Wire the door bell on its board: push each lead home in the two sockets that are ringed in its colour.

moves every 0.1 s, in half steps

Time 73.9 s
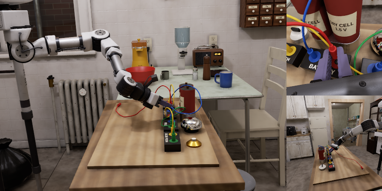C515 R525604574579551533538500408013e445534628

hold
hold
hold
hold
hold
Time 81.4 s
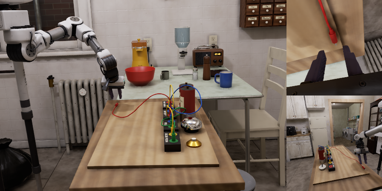C515 R459611642506588547401500513034e404518676

hold
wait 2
R498514501500500500493
R497530502
R497540499
R497540499
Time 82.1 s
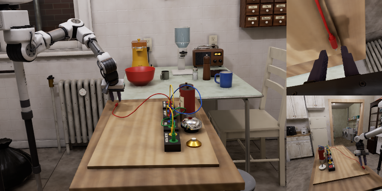C515 R458615642506588548401500513027e405521677

R499534498
R500524500
R502512499
R500504500
hold
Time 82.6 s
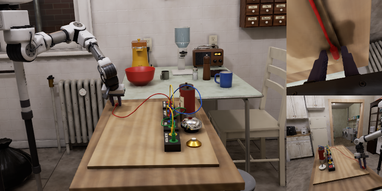C515 R458621642506588547401500513027e407525677

R500500500500498500473
hold
R500500500
hold
hold
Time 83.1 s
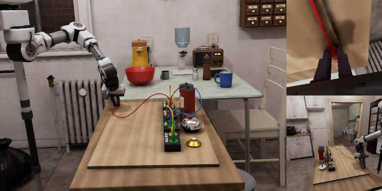C515 R458621642506588548401500512013e407525677

hold
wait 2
R500480500
R502456499496500498500
R508432497485498491500e455456515
R517420493471494485500
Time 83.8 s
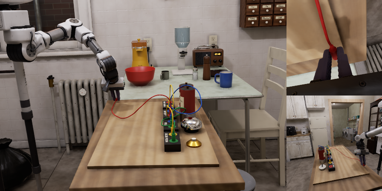C515 R459611642509590542401505511013e402520678

R536422489458490480500
R555434481451488477500
R570454476448484475500
R577468471446482473500e463554524
R580480472446482473500e476568518
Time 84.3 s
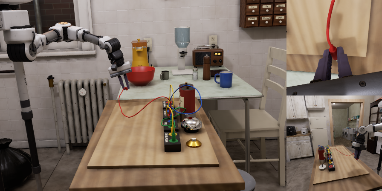C515 R475597636526596502404526491013e387524685

R582484472446480473500e483574514
R582488472446478476500e491580508
R583486474445478478500e495584503
R582488475446476480500e505584497
R582488475446474480500e512586490
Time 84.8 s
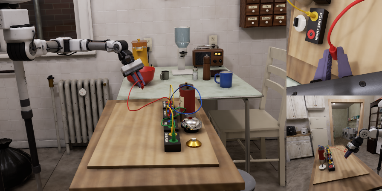C515 R496594630547582467415532458013e386543687

R583492474445474486500e516588485
R585490476445474488500e523582477
R584504478446474490500e529580471
R582516482446474495500
R578532487453478497500
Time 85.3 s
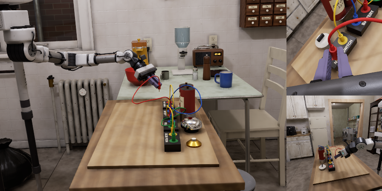C515 R517594625563556446430510429013e392564681

R570546490462482501500
R553550494477490501500
R536546496
R518528498
hold
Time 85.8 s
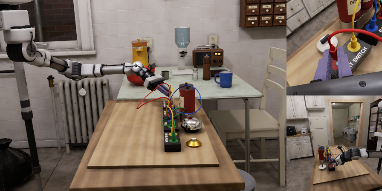C515 R527604624566548443435500424013e399577672

R500500500
hold
hold
hold
hold
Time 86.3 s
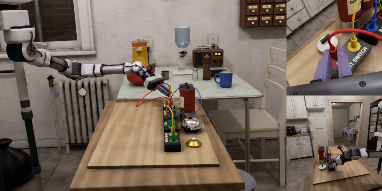C515 R527604624566548443435500424013e399577672

R500500500500498500500
Re501492504
R500500500500500500500
hold
hold
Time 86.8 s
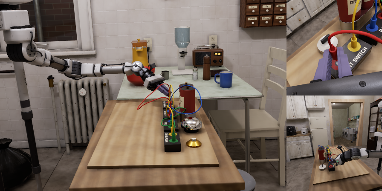C515 R527604624566548443435500424013e399576673

R500506500
R501512502
R501518502
R501518502
R500520500
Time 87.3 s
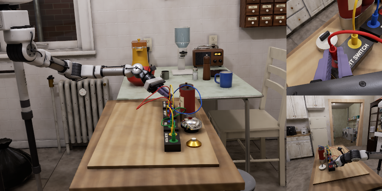C515 R527608624567548443435500424013e399578672

R500522500
R500526500
R500532500
R502530499
R502534499
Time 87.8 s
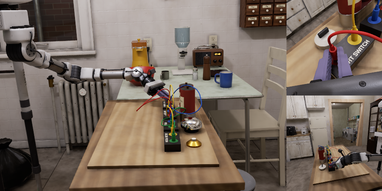C515 R527611624567546442435500424013e398581670

hold
R502526499
hold
hold
R502512499e504486507
R502500499503500505521e505478511
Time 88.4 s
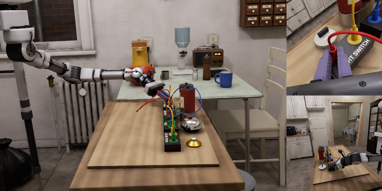C515 R527611624567546442435500424013e398582670

R502496499e505480508
hold
hold
hold
hold
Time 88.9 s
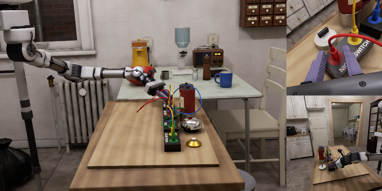C515 R528611624567548443435500424034e399579671

R497498502
R486490512
R474482522501500502500
R464472533507500507500
R458466535513500516500
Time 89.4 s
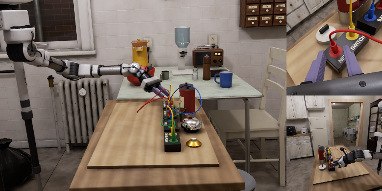C515 R522606629565552445435500424034e395577674

R460458534520500523500
R463456531522500526500e504406536
R468450528523500528500e511398528
R470448524523500528500e516402518
R476442518523502528500e526404507
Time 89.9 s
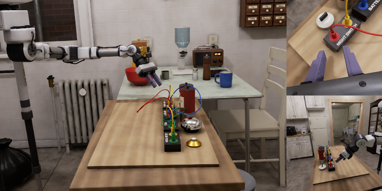C515 R513594636551575457435500424034e395555682

R482442516522500526500e526412500
R485446514519500521500e519424497
R488454510514500515500
R492472505
hold
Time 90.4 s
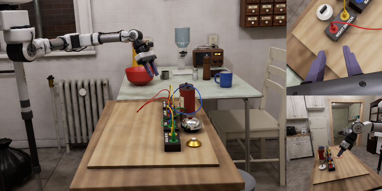C515 R510583639540585467435501424034e400538682

hold
hold
hold
hold
hold
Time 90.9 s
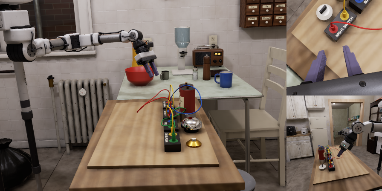C515 R510583639540585467435500424034e400538682

hold
hold
hold
hold
hold
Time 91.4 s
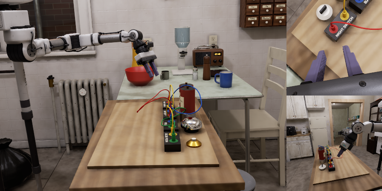C515 R510583639540585467435500424034e400538682

done
